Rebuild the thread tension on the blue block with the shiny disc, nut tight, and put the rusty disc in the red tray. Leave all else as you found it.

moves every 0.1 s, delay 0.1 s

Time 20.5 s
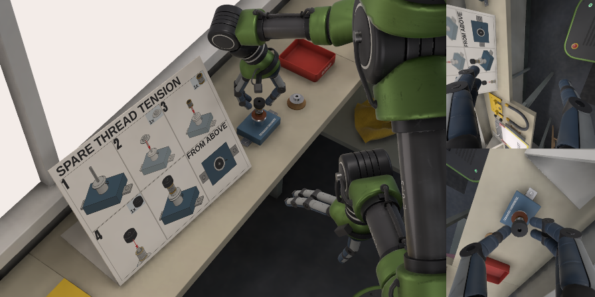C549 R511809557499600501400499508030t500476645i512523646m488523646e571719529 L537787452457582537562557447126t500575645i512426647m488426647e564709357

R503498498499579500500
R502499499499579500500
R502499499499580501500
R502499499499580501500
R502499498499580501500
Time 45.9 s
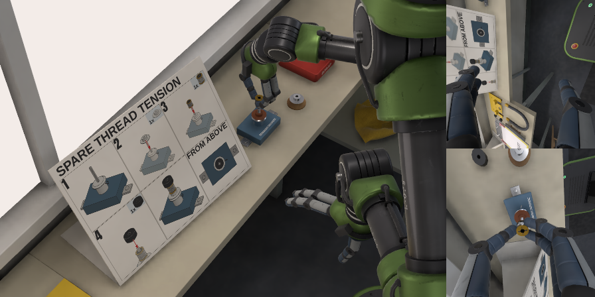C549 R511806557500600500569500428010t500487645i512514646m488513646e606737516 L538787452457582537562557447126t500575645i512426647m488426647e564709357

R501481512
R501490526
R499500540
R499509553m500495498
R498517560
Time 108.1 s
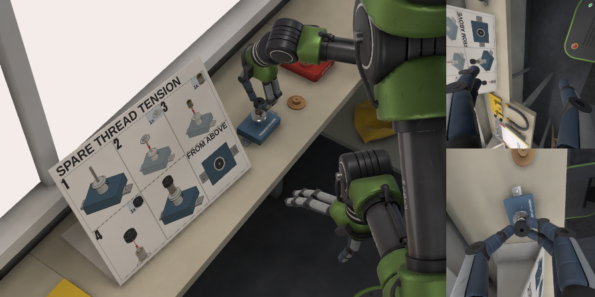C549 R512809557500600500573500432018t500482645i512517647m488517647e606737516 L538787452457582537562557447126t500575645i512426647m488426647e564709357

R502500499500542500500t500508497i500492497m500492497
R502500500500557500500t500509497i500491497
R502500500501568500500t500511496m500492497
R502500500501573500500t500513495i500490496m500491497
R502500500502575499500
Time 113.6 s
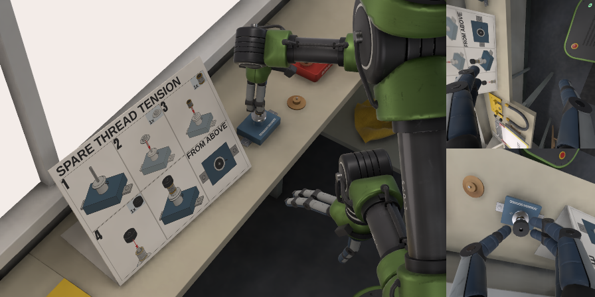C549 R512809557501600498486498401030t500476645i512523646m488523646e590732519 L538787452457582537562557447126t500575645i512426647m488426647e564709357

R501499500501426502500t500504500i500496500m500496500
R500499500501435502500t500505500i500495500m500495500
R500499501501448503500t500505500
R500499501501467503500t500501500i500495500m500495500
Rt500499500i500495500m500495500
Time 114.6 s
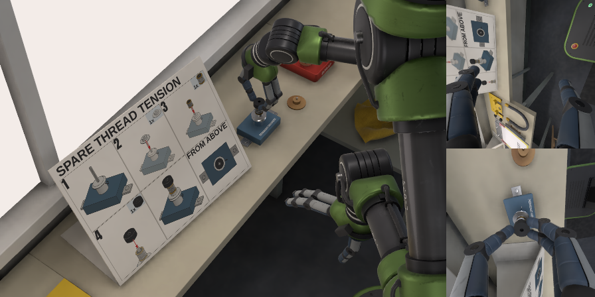C549 R512809557500600500574500433019t500482645i512518647m488517646e606737516 L538787452457582537562557447126t500575645i512426647m488426647e564709357

R501500500500502500500t500514495i500487496m500488496
R502500499500511500500t500520491i500482493m500483493
R502500499500523500500t500521491i500481493m500482493
R502500499500541500500
R502500500500555500500
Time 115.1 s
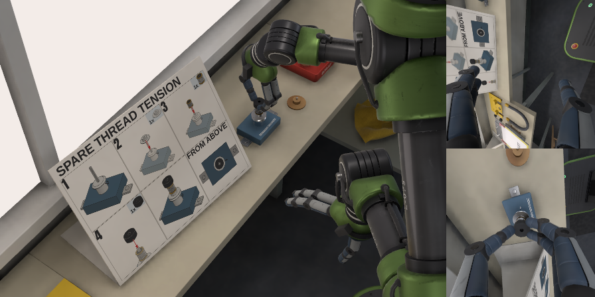C549 R512809557500600500565500424017t500482645i512516646m488516646e606737516 L538787452457582537562557447126t500575645i512426647m488426647e564709357

R502500500500566500500t500521490i500483493
R502500500501571500500
R502500500501573499500
R502499499502574499500
R502499499501574499500
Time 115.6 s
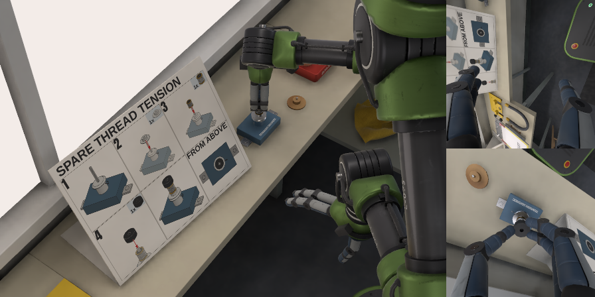C549 R512809557500600499485499401016t500483644i512516646m488516646e594733518 L538787452457582537562557447126t500575645i512426647m488426647e564709357

R502499499501574499500
R502499499501574499500
R502499499500574499500
R502499499500573498500
R502499499500573499500
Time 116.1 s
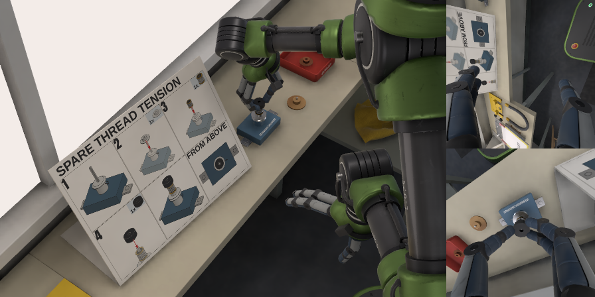C549 R512809557499600500410499456016t500482644i512516646m488516646e578725524 L538787452457582537562557447126t500575645i512426647m488426647e564709357

R503498499500574499500
R503498499499574499500
R502498499499574499500
R502499499499574500500
R502499499499574500500
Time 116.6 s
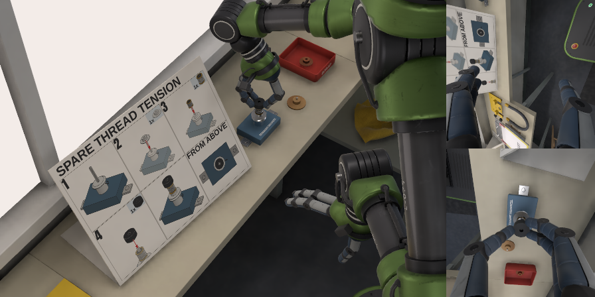C549 R512809557500600501413500549016t500482644i512516646m488515646e571718532 L538787452457582537562557447126t500575645i512426647m488426647e564709357

R501499499499572500500
R501499499499564500500
R501499499499553501500
R501499499499545501500
R502499499499540501500
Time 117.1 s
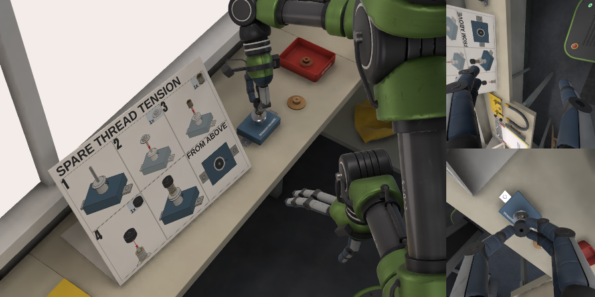C549 R512809556501600501478499598016t500482644i512516646m488516646e580724534 L538787452457582537562557447126t500575645i512426647m488426647e564709357

R501499499499538501500
R502499499499537501500
R501499500500536501500
R501499500500536501500
R501499500500537501500
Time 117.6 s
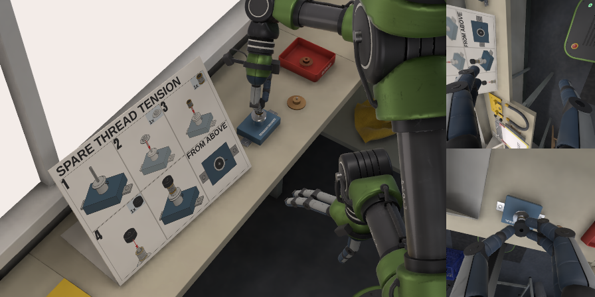C549 R512809557501600500527500596017t500482644i512516646m488516646e589729531 L538787452457582537562557447126t500575645i512426647m488426647e564709357

R501499500500537501500
R501499500500537501500
R501499500500535501500
R501499499500529501500
R501499499500522500500
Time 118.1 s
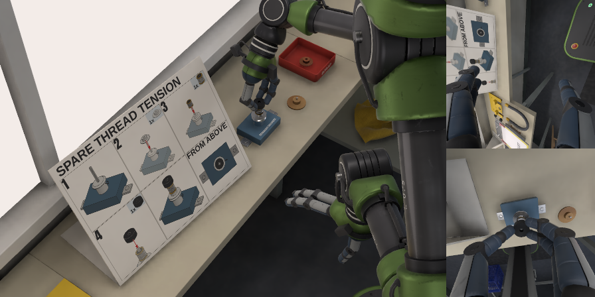C549 R511809557501600500568500573017t500482644i512516646m488516646e597733526 L538787452457582537562557447126t500575645i512426647m488426647e564709357

R501499499500517500500
R502500499500500500500
hold
hold
hold
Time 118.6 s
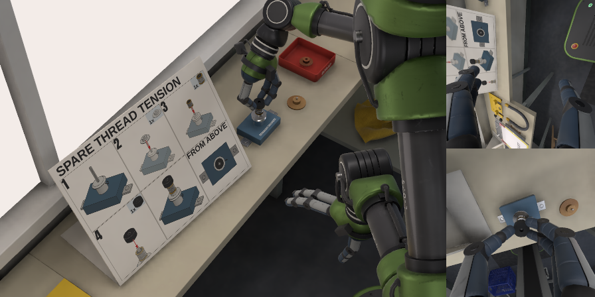C549 R511809557501600500575500566017t500482644i512516646m488516646e599734525 L538787452457582537562557447126t500575645i512426647m488426647e564709357

hold
Rt500520491i500484493
Rt500510496i500492497m500492497
Rt500499500i500500501m500501500
Rt500498500i500501500m500502500
Rt500498500i500502500m500503500
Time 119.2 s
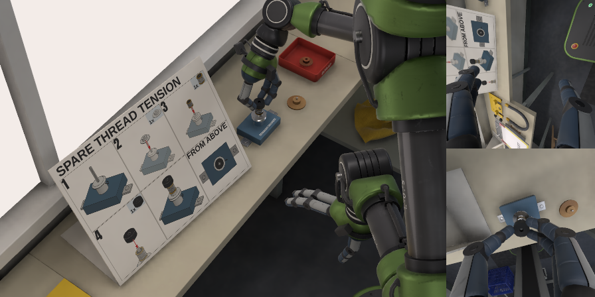C549 R512809557501600500575500567020t500481644i512517647m488517646e599734525 L538787452457582537562557447126t500575645i512426647m488426647e564709357

Rt500497500i500504499m500503500
R501500500t500495500i500507499m500507500
Rt500494501i500507500
Rt500497500i500504500
Rt500499500
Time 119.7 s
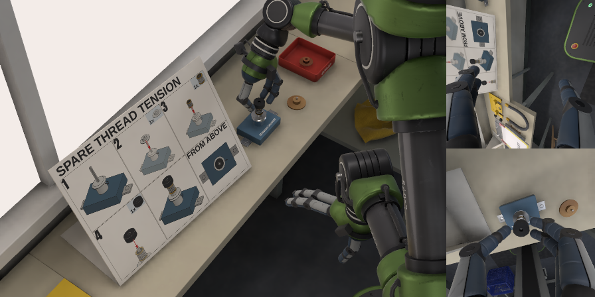C549 R512809557501600500575500566032t500474645i512524646m488524646e599734525 L538787452457582537562557447126t500575645i512426647m488426647e564709357

Rt500499500i500501500m500502500
R501494499t500492500i500508500m500508500
R501485499
R503473502
R507462507500500501500
R514457516
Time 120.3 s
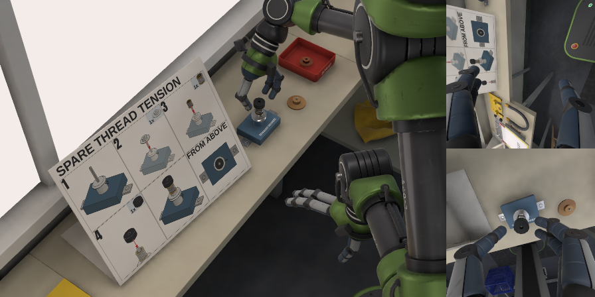C549 R511806557500600500575500566048t500467645i512532646m488532646e600734525 L538787452457582537562557447126t500575645i512426647m488426647e564709357

R521459527
R526464534
R527468536
R524474532
R519480525
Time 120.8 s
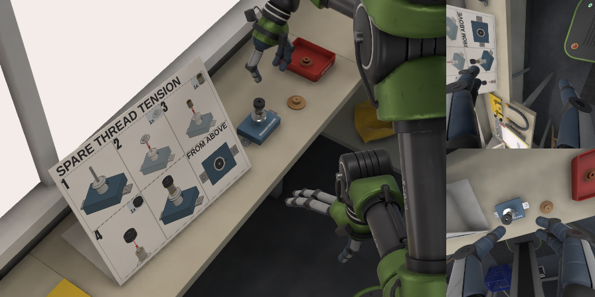C549 R518791566499600500575501566049t500466645i512533646m488533646e603735526 L538787452457582537562557447126t500575645i512426647m488426647e564709357

R513487516
hold
hold
hold
hold
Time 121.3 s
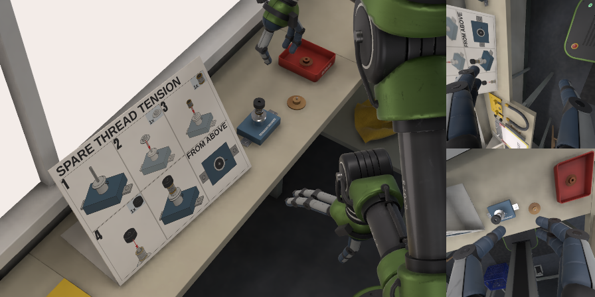C549 R523785573500600500575500566049t500466645i512533646m488533646e604735528 L538787452457582537562557447126t500575645i512426647m488426647e564709357

hold
hold
hold
hold
hold
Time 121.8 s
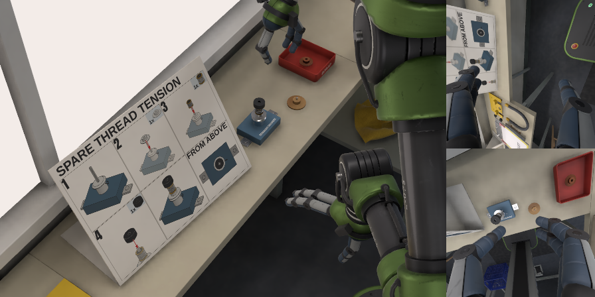C549 R523785573500600500575500566049t500466645i512533646m488533646e604735528 L538787452457582537562557447126t500575645i512426647m488426647e564709357

hold
hold
hold
hold
hold
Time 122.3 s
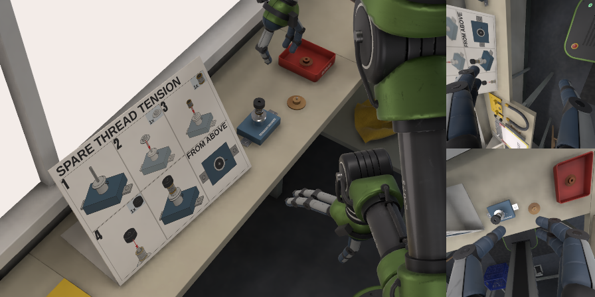C549 R523785573500600500575500566049t500466645i512533646m488533646e604735528 L538787452457582537562557447126t500575645i512426647m488426647e564709357

done
